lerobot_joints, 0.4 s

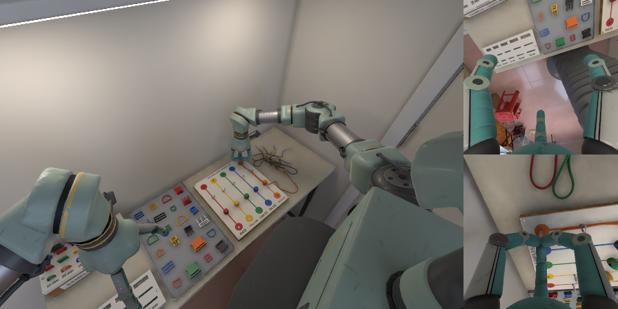R joints 71 51 -86 76 -127 92 49, 541 -391 805, 0 -1 -100, -64 77 -1, 0, tips 0 -9 132, 8 4 132, -6 5 131. L joints 111 42 -93 120 -108 112 -49, 405 171 1070, 0 0 -100, 0 -100 0, 142, tips 0 82 147, 71 -41 147, -71 -41 147. Torso joints 365. Base. Camera 159 149 1537, 43 -54 -73, -78 -62 -1
{"right_j1.pos": 71.5, "right_j2.pos": 51.0, "right_j3.pos": -86.0, "right_j4.pos": 76.5, "right_j5.pos": -126.9, "right_j6.pos": 92.0, "right_j7.pos": 48.9, "right_grip.pos": 0, "right_thumb_x.pos": 0.0, "right_thumb_y.pos": -8.8, "right_thumb_z.pos": 132.4, "right_index_x.pos": 7.5, "right_index_y.pos": 4.1, "right_index_z.pos": 132.2, "right_middle_x.pos": -5.6, "right_middle_y.pos": 4.7, "right_middle_z.pos": 131.0, "left_j1.pos": 110.6, "left_j2.pos": 41.7, "left_j3.pos": -92.9, "left_j4.pos": 119.8, "left_j5.pos": -108.0, "left_j6.pos": 112.0, "left_j7.pos": -48.5, "left_grip.pos": 100, "left_thumb_x.pos": 0.0, "left_thumb_y.pos": 82.0, "left_thumb_z.pos": 146.6, "left_index_x.pos": 71.1, "left_index_y.pos": -41.1, "left_index_z.pos": 146.5, "left_middle_x.pos": -71.1, "left_middle_y.pos": -41.0, "left_middle_z.pos": 146.5, "t1.pos": 364.6, "forward.pos": 0.0, "left.pos": 0.0, "turn_left.pos": 0.0}

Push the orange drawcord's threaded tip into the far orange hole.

{"right_j1.pos": 71.1, "right_j2.pos": 51.1, "right_j3.pos": -85.8, "right_j4.pos": 76.1, "right_j5.pos": -126.6, "right_j6.pos": 91.6, "right_j7.pos": 48.5, "right_grip.pos": 0, "right_thumb_x.pos": 0.0, "right_thumb_y.pos": -6.4, "right_thumb_z.pos": 131.0, "right_index_x.pos": 5.5, "right_index_y.pos": 3.0, "right_index_z.pos": 130.1, "right_middle_x.pos": -4.1, "right_middle_y.pos": 2.9, "right_middle_z.pos": 131.1, "left_j1.pos": 110.6, "left_j2.pos": 41.6, "left_j3.pos": -92.9, "left_j4.pos": 119.7, "left_j5.pos": -108.0, "left_j6.pos": 112.0, "left_j7.pos": -48.6, "left_grip.pos": 100, "left_thumb_x.pos": 0.0, "left_thumb_y.pos": 82.0, "left_thumb_z.pos": 146.6, "left_index_x.pos": 71.1, "left_index_y.pos": -41.1, "left_index_z.pos": 146.5, "left_middle_x.pos": -71.1, "left_middle_y.pos": -41.0, "left_middle_z.pos": 146.5, "t1.pos": 364.5, "forward.pos": 0.0, "left.pos": 0.0, "turn_left.pos": 0.0}
